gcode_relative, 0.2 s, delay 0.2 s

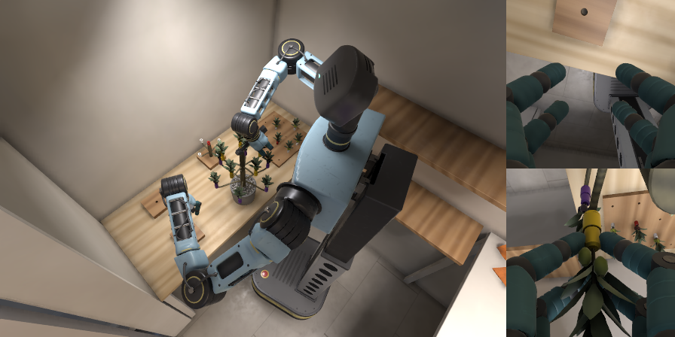R 317 -123 324, -15 -39 -91, 93 -37 0, 7, tips 19 -10 130, 19 13 130, -19 5 128, -19 -5 128. L 431 244 244, 0 0 -100, 0 -100 0, 39, tips 19 28 131, 19 -28 131, -19 -28 131, -19 28 131. Base. Camera 16 495 1201, 27 -49 -83, -87 -50 1

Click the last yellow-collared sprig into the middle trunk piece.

T1 G91 G1 X0.0 Y0.0 Z0.0 A0.0 B0.0 C0.0 S16.4
T1 M100 (thumb) 0.3 -5.5 0.3
T1 M100 (index) 0.0 5.6 0.3
T1 M100 (middle) 0.0 6.1 0.9
T1 M100 (ring) 0.0 -6.0 0.9
T2 G91 G1 X0.0 Y0.0 Z0.0 A0.0 B0.0 C0.0 S39.1
